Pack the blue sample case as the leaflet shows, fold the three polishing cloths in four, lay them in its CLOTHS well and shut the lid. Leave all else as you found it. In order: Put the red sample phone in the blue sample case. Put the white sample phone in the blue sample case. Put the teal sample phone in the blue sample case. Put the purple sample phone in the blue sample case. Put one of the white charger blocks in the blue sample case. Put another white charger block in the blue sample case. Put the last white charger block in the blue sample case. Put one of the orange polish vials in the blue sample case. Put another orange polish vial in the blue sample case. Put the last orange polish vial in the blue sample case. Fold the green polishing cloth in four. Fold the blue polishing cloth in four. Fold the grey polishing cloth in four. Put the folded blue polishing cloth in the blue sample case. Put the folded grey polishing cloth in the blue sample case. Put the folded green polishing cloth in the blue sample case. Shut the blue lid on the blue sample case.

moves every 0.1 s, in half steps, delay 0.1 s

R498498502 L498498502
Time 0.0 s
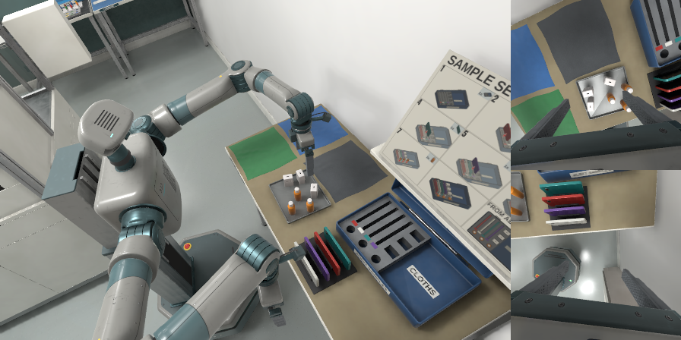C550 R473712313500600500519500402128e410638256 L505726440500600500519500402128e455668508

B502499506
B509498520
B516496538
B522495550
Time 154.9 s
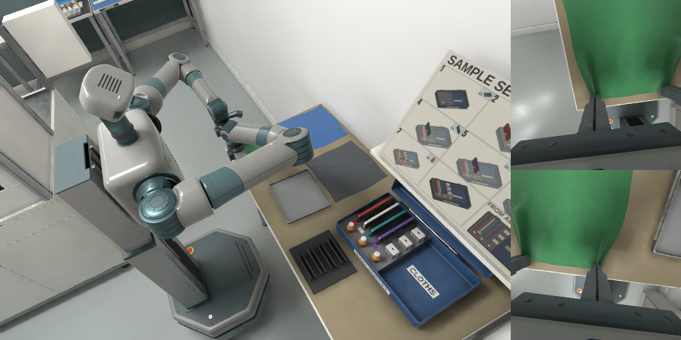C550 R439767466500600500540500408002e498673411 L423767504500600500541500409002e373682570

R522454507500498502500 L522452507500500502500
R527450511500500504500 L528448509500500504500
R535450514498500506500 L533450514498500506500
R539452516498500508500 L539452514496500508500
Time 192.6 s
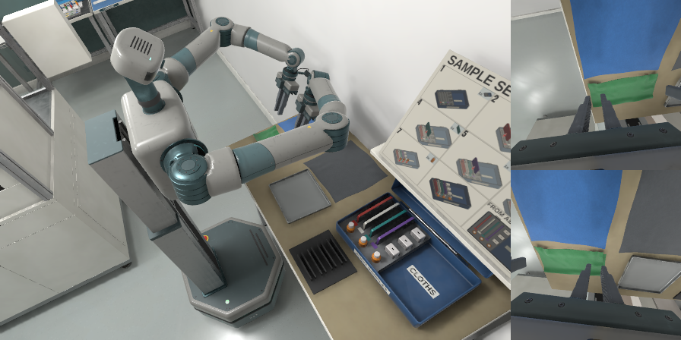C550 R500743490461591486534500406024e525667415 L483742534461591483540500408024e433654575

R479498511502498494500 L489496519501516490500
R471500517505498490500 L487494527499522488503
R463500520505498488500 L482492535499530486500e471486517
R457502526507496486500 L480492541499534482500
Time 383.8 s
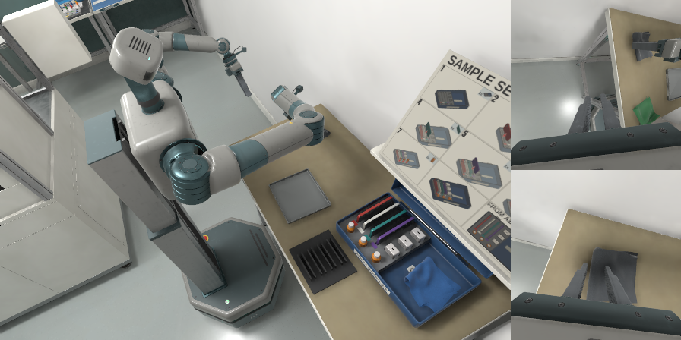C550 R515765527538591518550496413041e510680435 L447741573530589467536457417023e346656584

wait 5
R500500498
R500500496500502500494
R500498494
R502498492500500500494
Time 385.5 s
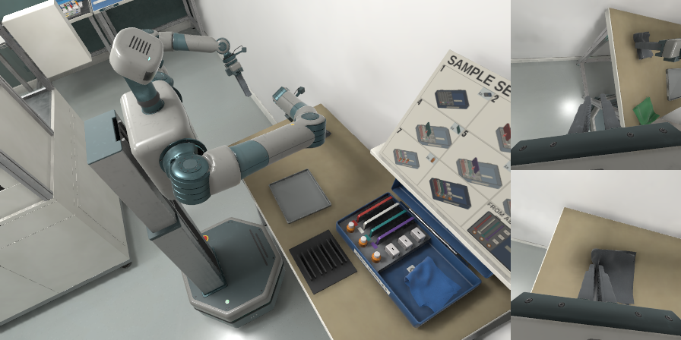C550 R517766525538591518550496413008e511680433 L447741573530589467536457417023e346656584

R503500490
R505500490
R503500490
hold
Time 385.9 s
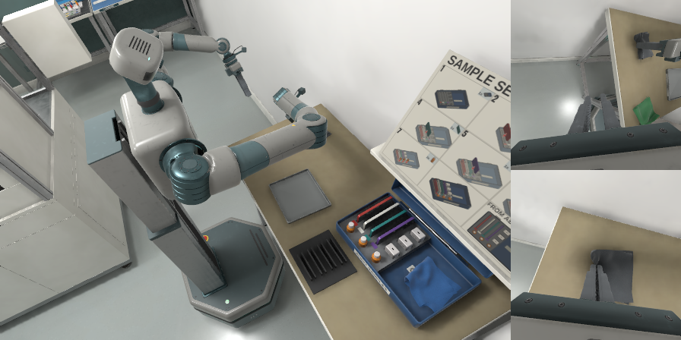C550 R517766524538591518550496413003e512680432 L447741573530589467536457417023e346656584

hold
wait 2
R500492494
R502486492
R505472488
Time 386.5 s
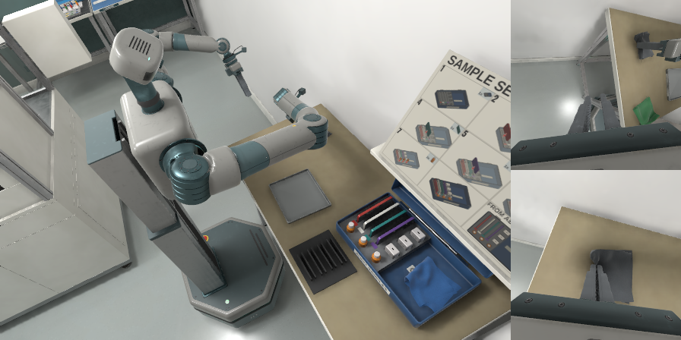C550 R518766523538591518550496413003e512680431 L447741573530589467536457417023e346656584

R505460486
R505448482
R505440478
R505438474
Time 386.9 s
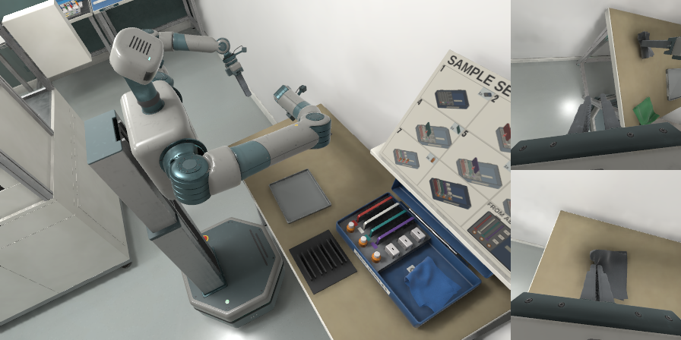C550 R519760521538591518550496413003e515677429 L447741573530589467536457417023e346656584

R506438470500502500500e521460481
R504436470e521458479
R504438468e519458481
R504438468
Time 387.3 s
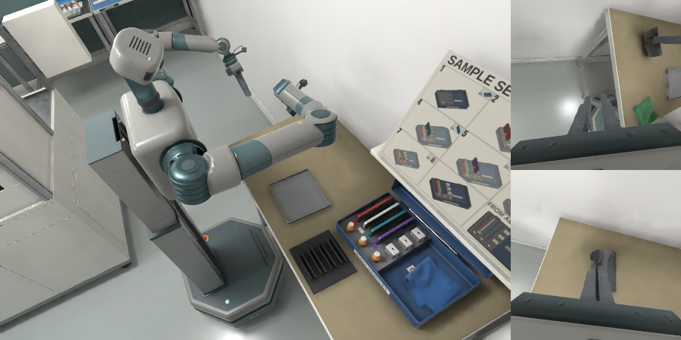C550 R520750517538591518549497413003e519671425 L447741573530589467536457417023e346656584

R504438466500502500500
R504440464
R500442462
R496446458500502500500
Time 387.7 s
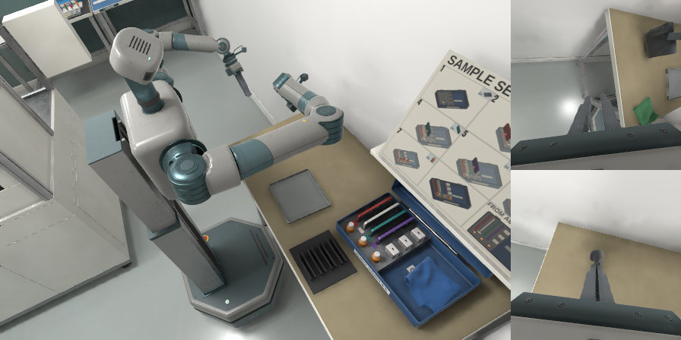C550 R520739512538590518549497413003e523664420 L447741573530589467536457417023e346656584

R492450454502504502500
R489456449
R487460447502504502500e516474465
R487464449502504502500
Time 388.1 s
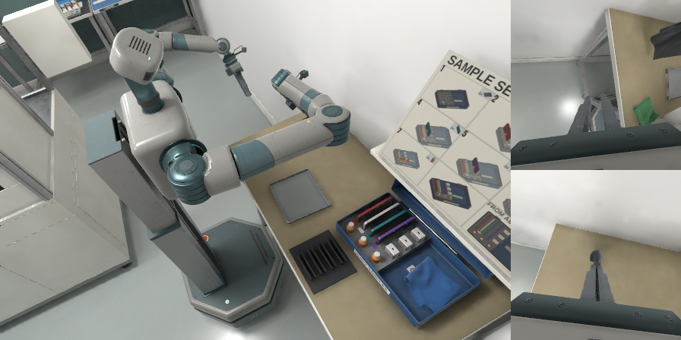C550 R520731504538591518547498412003e526660414 L447741573530589467536457417023e346656584

R490468455502504502500
R492474466
R493480474
hold
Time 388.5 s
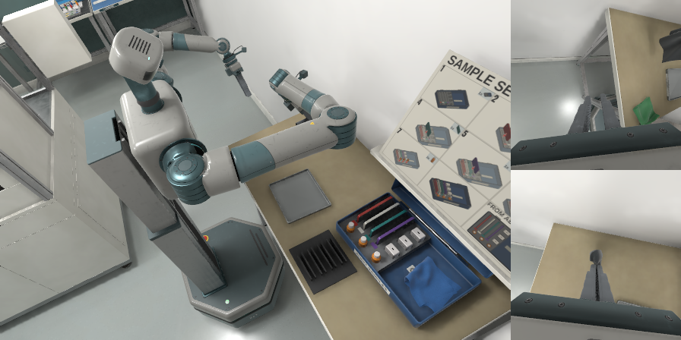C550 R518725496538591519545500411003e529655407 L447741573530589467536457417023e346655584

hold
hold
R498498496
R498498496502500500500
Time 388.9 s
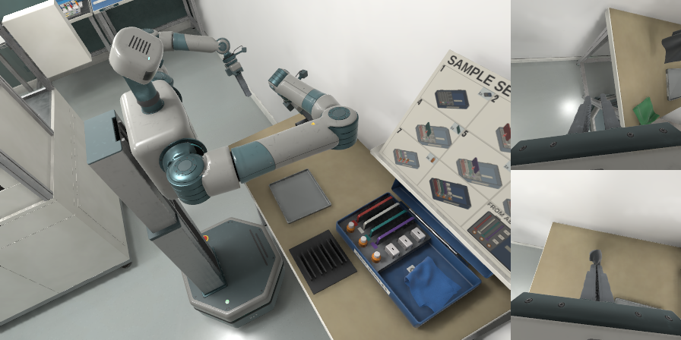C550 R517724495538591519545499411003e529655406 L447741573530589467536457417023e346655584

hold
hold
R501496486
R501494472
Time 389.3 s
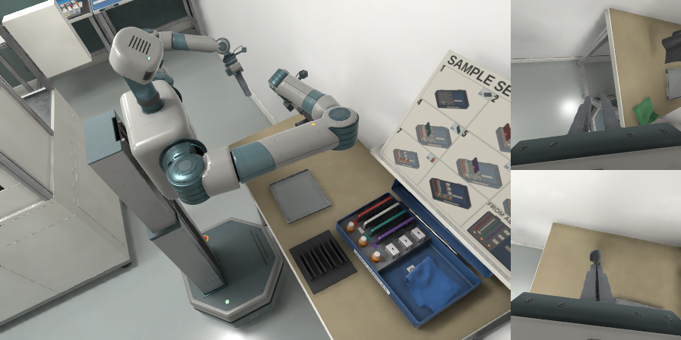C550 R517724495538591519545500411003e529655406 L447741573530589467536457417023e346655584

R503490450
R505488432
R506484414e518486427
R507482400498500502500e518482413
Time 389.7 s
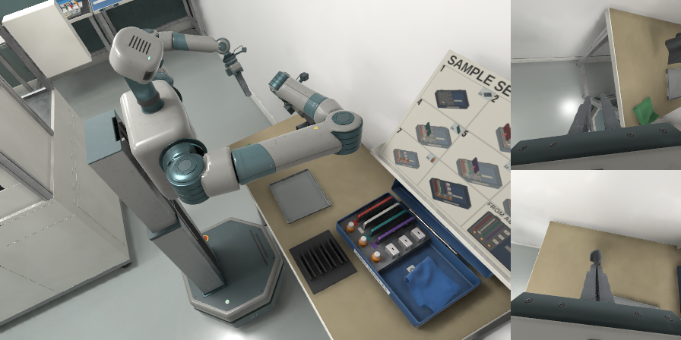C550 R518723489538591519545500411003e531655400 L447741573530589467536457417023e346655584

R507480392e517482405
R508480390e511486402
R508480390498502502500e509486394
R508480390e503484396
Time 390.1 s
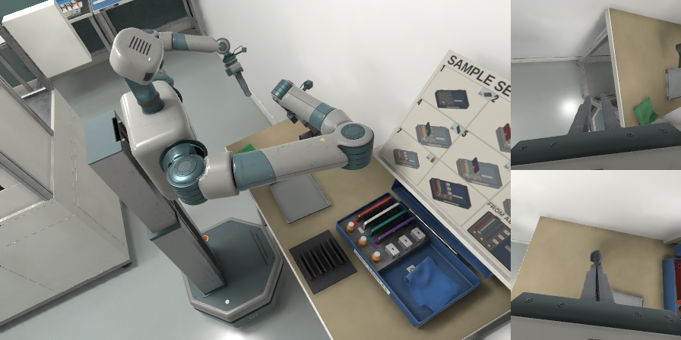C550 R520720471537591519546500411003e534652383 L447741573530589467536457417023e346656584

R510482388
R514484391
R521486393
R531488395
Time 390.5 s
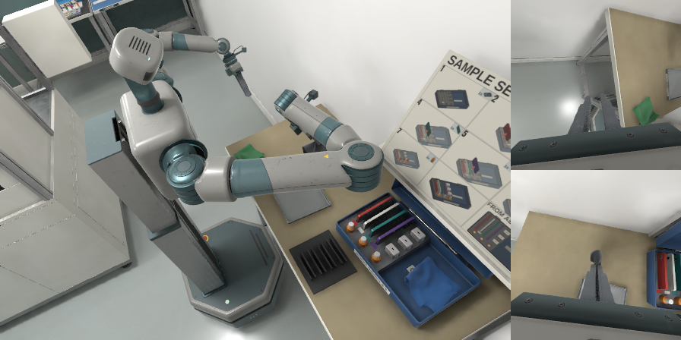C550 R522717453537591519545500411003e534650364 L447741573530589467536457417023e346655584

R537492396500500500500
R541496396e467498370
R543496396500500498500e458496374 Le504504500
R545496396e452494375
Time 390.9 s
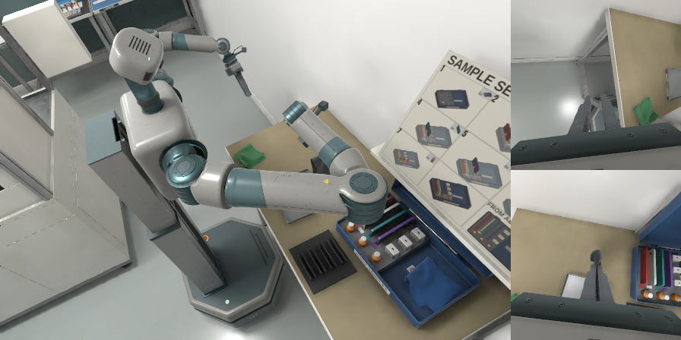C550 R529716433537591519545501411003e528649337 L447741573530589467536457417023e346655585

R545496398
R545494398500500498500
R545494398
R545496398500500496500
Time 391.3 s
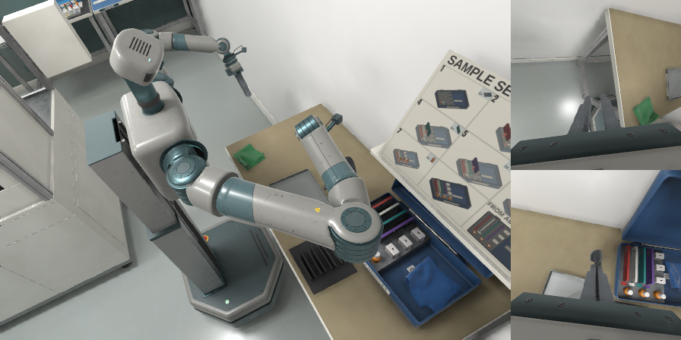C550 R537715416537591519545500411003e518650316 L447741573530589467536457417023e346656584

R545496396
R545496396500502496500
R545498396498502496500e428500418
R545498396496500494500
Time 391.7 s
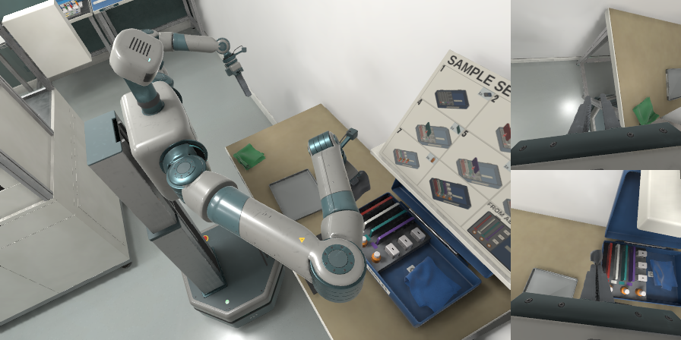C550 R544715401539590519545500411003e509651303 L447741573530589467536457417023e346656584

R545500396496500492500
R543502396494500492500
R543502396494500492500
R543500396494500494500
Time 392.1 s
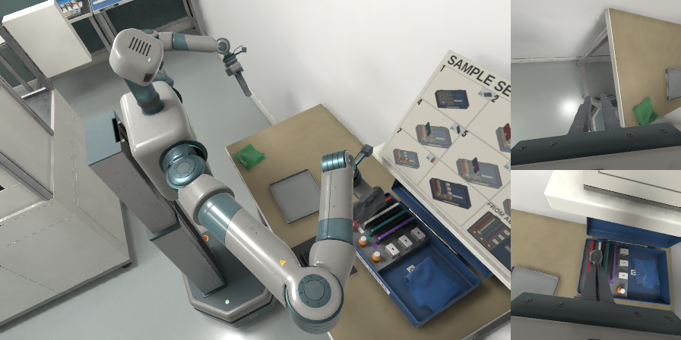C550 R552715383542589518545496411003e497651291 L447741573530589467536457417023e346656584

R543500396494500494500
R543498396494500492500
R543500396494500492500
R543500396494500492500
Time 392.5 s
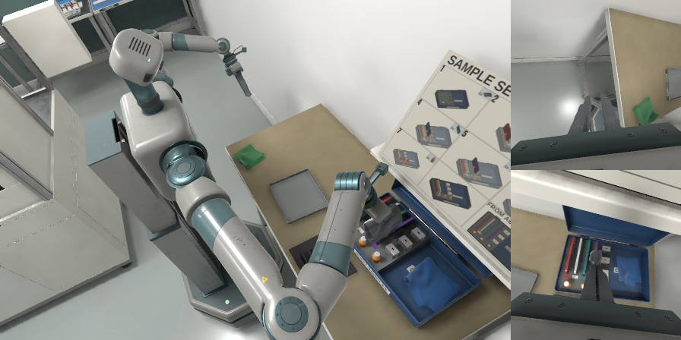C550 R560715366545588515545492411003e486652283 L447741573530589467536457417023e346656584

R545502396494502492500
R547504398492502492500
R553510401490500492500
R557516405486500491500
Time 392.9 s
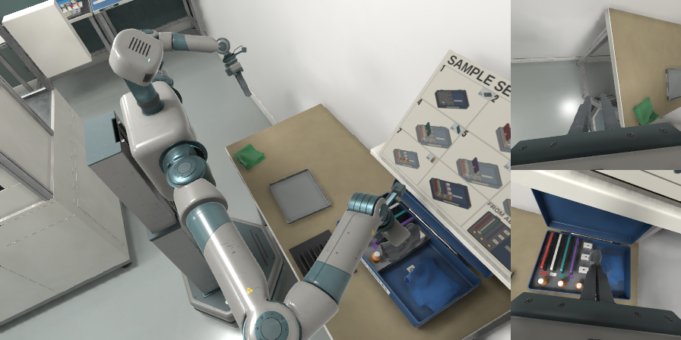C550 R568716348549586512545487411003e477653278 L447741573530589467536457417023e346656585

R561522409484500491500
R562526413484500491500
R566534423484502491500
R569540435486502493500
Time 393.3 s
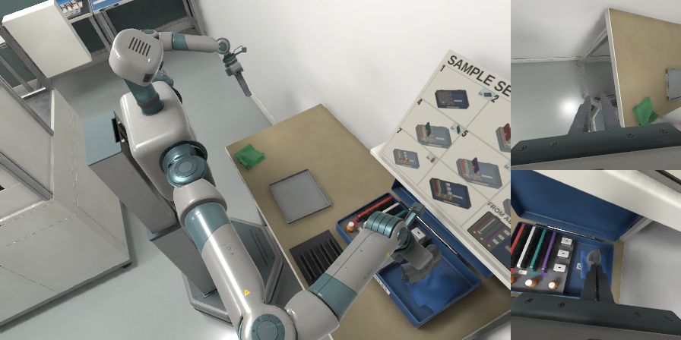C550 R579720333553585506544478413003e476653277 L447741573530590467536457417023e346656585

R566544455488500493500
R561546473490500495500
R549538486e541502524
R536528496
